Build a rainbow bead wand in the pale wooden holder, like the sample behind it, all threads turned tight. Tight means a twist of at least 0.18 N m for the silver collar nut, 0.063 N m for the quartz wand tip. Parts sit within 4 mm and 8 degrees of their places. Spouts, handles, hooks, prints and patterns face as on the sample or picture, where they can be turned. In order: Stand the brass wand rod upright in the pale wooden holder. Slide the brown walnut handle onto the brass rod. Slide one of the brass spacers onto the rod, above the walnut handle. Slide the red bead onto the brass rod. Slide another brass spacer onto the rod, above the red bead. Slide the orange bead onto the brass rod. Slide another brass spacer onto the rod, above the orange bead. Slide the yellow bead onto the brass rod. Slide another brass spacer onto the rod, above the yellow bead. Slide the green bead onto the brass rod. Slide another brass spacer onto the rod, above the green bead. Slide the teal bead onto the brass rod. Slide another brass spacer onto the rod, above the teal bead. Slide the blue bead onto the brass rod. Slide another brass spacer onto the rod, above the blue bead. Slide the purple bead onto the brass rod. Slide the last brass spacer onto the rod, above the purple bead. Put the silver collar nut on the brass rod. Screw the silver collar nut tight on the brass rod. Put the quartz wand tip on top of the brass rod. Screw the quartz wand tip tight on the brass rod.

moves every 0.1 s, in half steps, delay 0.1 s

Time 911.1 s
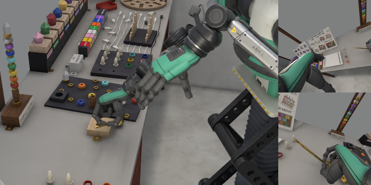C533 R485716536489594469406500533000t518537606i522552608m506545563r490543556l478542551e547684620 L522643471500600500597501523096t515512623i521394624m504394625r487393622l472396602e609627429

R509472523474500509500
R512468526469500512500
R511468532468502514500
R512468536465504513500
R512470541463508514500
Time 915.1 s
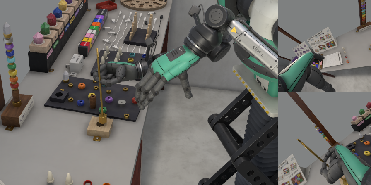C533 R477689556439522424422500563000t519537606i519552608m506545563r490543556l478542551e582695638 L522643471500600500597501523096t515512623i521394624m504394625r487393622l472396602e609627429

hold
R501500502500502503500
R501502502498504504500
R501504502498504507500
R500502503498504507500
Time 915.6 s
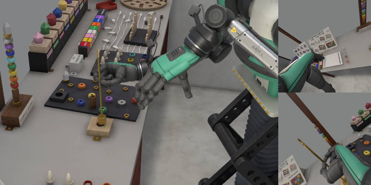C533 R477690556437520425423499564000t519537606i519552608m506545563r490543556l478542551e583696637 L522643471500600500597500523096t515512623i521394624m504394625r487393622l472396602e609627429

R500502503
hold
hold
hold
hold
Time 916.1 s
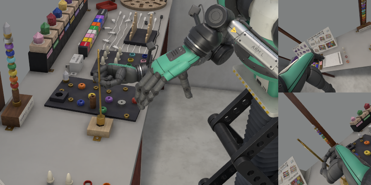C533 R477690557436518425424497565000t519537606i519552608m506545563r490543556l478542551e585697635 L522643471500600500597500523096t515512623i521394624m504394625r487393622l472396602e609627429

R500498497
R499498496
R498500497
R499504498
R500506500
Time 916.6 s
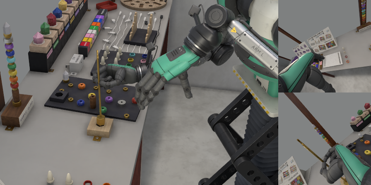C533 R476691556436518426424497565000t519537606i519552608m506545563r490543556l478542551e584697635 L522643471500600500597500523096t515512623i521394624m504394625r487393622l472396602e609627429

R503504500t502508496i502490493
R503502500
hold
R500502500
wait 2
R500500500
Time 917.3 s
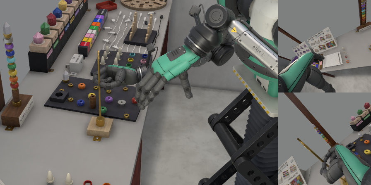C533 R476692556436518426424497565000t519537606i519552608m507545563r490543556l478542551e585697634 L522643471500600500597501523096t515512623i521394624m504394625r487393622l472396602e609627429

R500498500
R498496501
R498494501
hold
R501494502
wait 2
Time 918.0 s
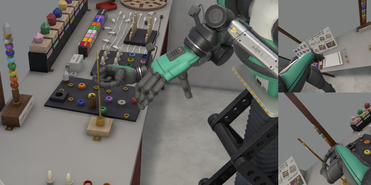C533 R476691556436518426424497565000t519537606i519552608m507545563r490543556l478542551e585697635 L522643471500600500597500523096t515512623i521394624m504394625r487393622l472396602e609627429

R501496502
hold
hold
hold
hold
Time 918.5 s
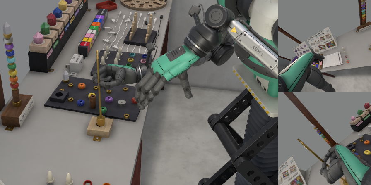C533 R476691557436518426424497565000t519537606i519552608m507545563r490543556l478542551e585697635 L522643471500600500597500523096t515512623i521394624m504394625r487393622l472396602e609627429

R500498500
hold
hold
R500496500t501508497
hold
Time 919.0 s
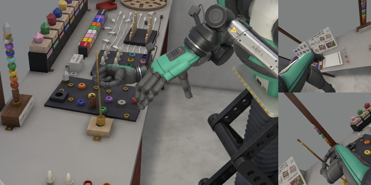C533 R476691557436518425424497565000t518537606i519552608m507545563r490543556l478542551e585697635 L522643471500600500597500523096t515512623i521394624m504394625r487393622l472396602e609627429

hold
R500498500
R498498501
hold
hold
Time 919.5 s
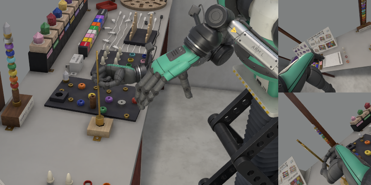C533 R476691557436518426424497565000t518537607i519552608m507545563r490543556l478542551e584697635 L522643471500600500597500523096t515512623i521394624m504394625r487393622l472396602e609627429

hold
R500498500
hold
hold
R500496500
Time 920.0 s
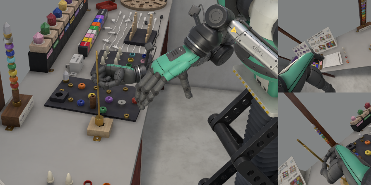C533 R475691557436518426424497565000t518537607i519552608m507545563r490543556l478542551e584697635 L522643471500600500597500523096t515512623i521394624m504394625r487393622l472396602e609627429

hold
hold
hold
R502498499
hold
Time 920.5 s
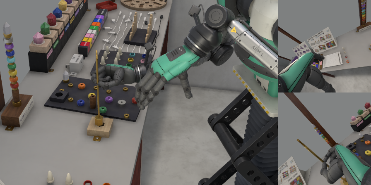C533 R475691557436518426424497565000t518537607i519552608m507545563r490543556l478542551e584697635 L522643471500600500597500523096t515512623i521394624m504394625r487393622l472396602e609627429

hold
hold
hold
hold
R503498500
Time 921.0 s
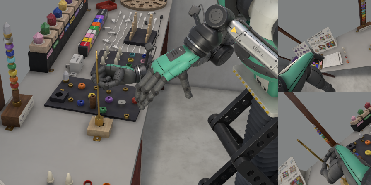C533 R475691556436518426424497565000t518537607i519552608m507545563r490543556l478542551e584697634 L522643471500600500597500523096t515512623i521394624m504394625r487393622l472396602e609627429

hold
R502496499
R502496499
hold
hold
hold
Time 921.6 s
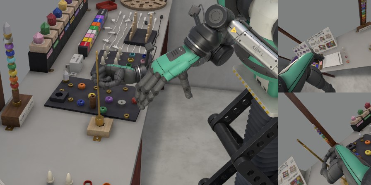C533 R475691556436518426424497565000t518537607i519552608m507545563r490543556l478542551e584697634 L522643471500600500597500523096t515512623i521394624m504394625r487393622l472396602e609627429

hold
R503498500
hold
hold
hold
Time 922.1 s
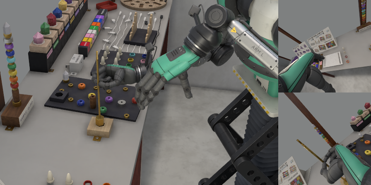C533 R476691556436518426424497565000t518537607i519552608m507545563r490543556l478542551e584697634 L522643471500600500597500523096t515512623i521394624m504394625r487393622l472396602e609627429

R503498500
R504498499
hold
Ri502489492
hold
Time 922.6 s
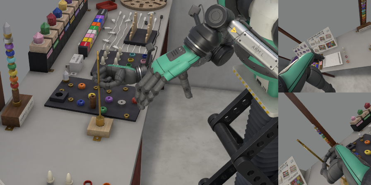C533 R476691556436518426424497565000t518537607i519552608m507545563r490543556l478542551e585697634 L522643471500600500597500523096t515512623i521394624m504394625r487393622l472396602e609627429

hold
R501500502
hold
R503502500
hold
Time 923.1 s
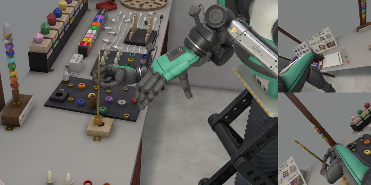C533 R476691556436518425424497565000t518537607i520552608m507545563r490543556l478542551e585697634 L522643471500600500597501523096t515512623i521394624m504394625r487393622l472396602e609627429

R500504500
hold
R500504500
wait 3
R500502500
R502500499
R503500498
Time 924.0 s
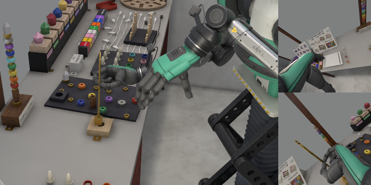C533 R477692556436518426424497565000t518537607i520552608m507545563r490543556l478542551e585697634 L522643471500600500597501523096t515512623i521394624m504394625r487393622l472396602e609627429

R504498495
R505498494
R506498495
R506498495
R506498495
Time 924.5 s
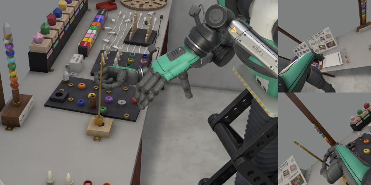C533 R478692555436518426424497565000t518537607i520552608m507545563r490543556l478542551e586697633 L522643471500600500597501523096t515512623i521394624m504394625r487393622l472396602e609627429

R506498495
R506498495
R506498495
R506498495
R505496496
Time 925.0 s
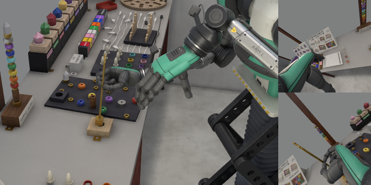C533 R479692554436518426424497565000t518537607i520552608m507545563r490543556l478542551e587698633 L522643471500600500597501523096t515512623i521394624m504394625r487393622l472396602e609627429

R503496498
hold
R502498499
Rt503508496
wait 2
R501502502e500498503
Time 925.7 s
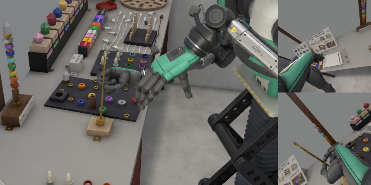C533 R480692553436518426424497565000t518537607i520552608m507545563r490543556l478542551e587698632 L522643471500600500597500523096t515512623i521394624m504394625r487393622l472396602e609627429

R501506502e500498503
R498510504e500498503
R495508506e500500503
R493508510e498498504
R491508511e496498505
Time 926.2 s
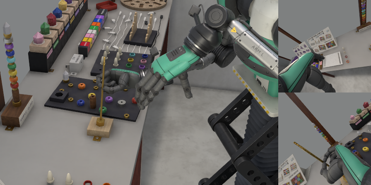C533 R479694554436518425424497565000t518537607i520552608m507545563r490543556l478542551e587698633 L522643471500600500597500523096t515512623i521394624m504394625r487393622l472396602e609627429

R491506511e496498505
R491506511e496498505
Re498498504
hold
hold
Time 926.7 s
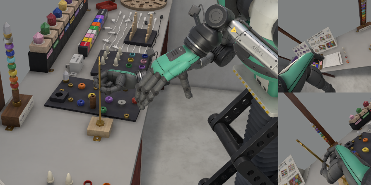C533 R477696557436518425424498565000t518537607i520552608m507545563r490543556l478542551e587697634 L522643471500600500597501523096t515512623i521394624m504394625r487393622l472396602e609627429

R500500500t502507498i500492494
Rt501502499i500497498
Rt500500499i499501500
Rt499499499
Rt500498499i500502500
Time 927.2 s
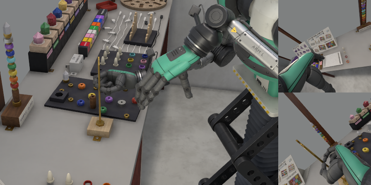C533 R477696557436518425424497565000t518536607i521553608m507545563r490543556l478542551e587697634 L522643471500600500597501523096t515512623i521394624m504394625r487393622l472396602e609627429

Rt500498500i500503500
Rt500495500i499508500m500500502r500499501l500499501
Rt499490500i498513500m500499506r500499502l501497503
Rt498487501i497517500r500498506l500499504
Rt498489501i497513500m500500506r500499504l500499503
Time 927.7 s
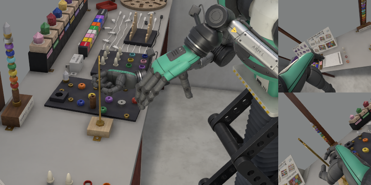C533 R477696556436518426424497565012t518527607i519564608m507544567r490542557l478540552e587697634 L522643471500600500597501523096t515512623i521394624m504394625r487393622l472396602e609627429

Rt499495500m500500506r500499506l501499505
Ri499502499r500499505l501499504
Rr500498503l501500504
Rr500500502
R501500502m500500501
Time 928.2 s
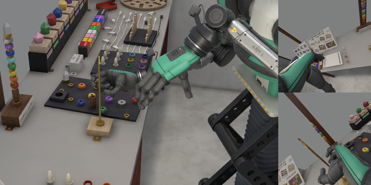C533 R477696557436518426424497565024t516520607i517574607m507544574r490540565l479539559e587697634 L522643471500600500597501523096t515512623i521394624m504394625r487393622l472396602e609627429

hold
R504500505
R512500513
R523500525
R528504539503498500500e526484543
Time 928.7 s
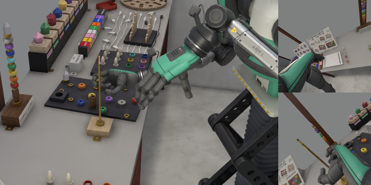C533 R479696559436518426424497565024t516520607i517574607m506544574r490541566l479539559e590697636 L522643471500600500597500523096t515512623i521394624m504394625r487393622l472396602e609627429

R529508546507494500500e521474559
R515512541516488495500
R501514529524482492500
R491516521526478491500
R489516518527478490500
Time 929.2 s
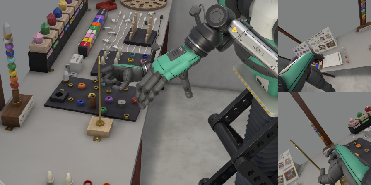C533 R483700568444530423418492557024t516520607i517574607m506544574r490541566l479539559e589690650 L522642471499600500597501523096t515512623i521394624m504394625r487393622l472396602e609627429

R487516517529478492500
R487516517529478492500
R489518515529478492500
R487518517530478490500
R487516517527478490500
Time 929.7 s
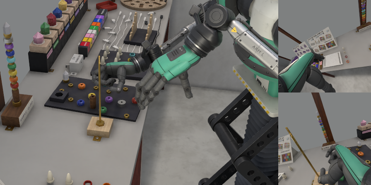C533 R480706572464555425407486534024t516520607i517574607m506544574r490541566l479539559e573672665 L522643471500600500597501523096t515512623i521394624m504394625r487393622l472396602e609627429

R487516517527478490500
R487518517529478492500
R489516515529478492500
R489516515530478490500
R488516514529478489500
